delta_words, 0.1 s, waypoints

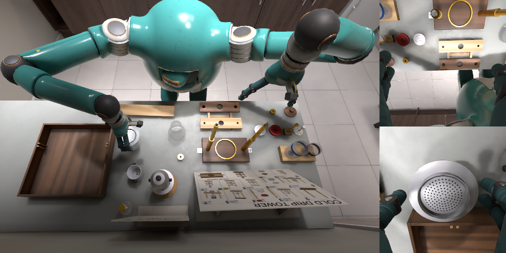R -242 715 278, -1 100 -1, 6 -1 -100, 97, tips 0 -58 145, 12 56 147, -12 57 147. L 245 472 310, 0 100 0, -100 0 7, 126, tips 0 75 145, 12 -74 147, -12 -74 147. Base. Camera 812, 2 91 41, 100 -2 0

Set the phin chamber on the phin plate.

R up 13 ccw 1 open 1t500500500i500500500m500500500 L up 1 tipaway 0 B500501500
